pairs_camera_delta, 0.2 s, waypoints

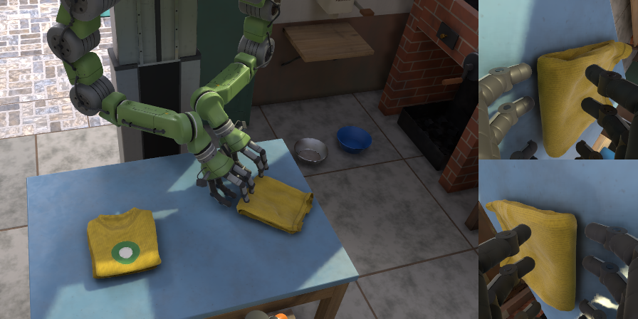R -1 104 1422, 55 75 37, -74 23 63, 50, tips 19 -33 147, 18 33 146, -18 33 147, -18 -33 147. L 44 38 1498, 54 78 32, 73 -24 -64, 50, tips 19 33 146, 18 -33 146, -18 -33 146, -18 33 146. Base. Camera 1096, 8 -72 -68

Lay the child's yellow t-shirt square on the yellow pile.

R: position x=+0 y=+0 z=+1 rotation rx=+0.1 ry=+0.0 rz=+0.0 grip=+1 thumb thumb_x=+0 thumb_y=+0 thumb_z=+0 index index_x=+0 index_y=+0 index_z=+0 middle middle_x=+0 middle_y=+0 middle_z=+0 ring ring_x=+0 ring_y=+0 ring_z=+0 | L: position x=+0 y=+0 z=+1 rotation rx=+0.1 ry=-0.1 rz=+0.1 grip=+1 thumb thumb_x=+0 thumb_y=+0 thumb_z=+0 index index_x=+0 index_y=+0 index_z=+0 middle middle_x=+0 middle_y=-1 middle_z=+0 ring ring_x=+0 ring_y=+0 ring_z=+0 | base forward=+0 left=+0 turn_left=+0.0
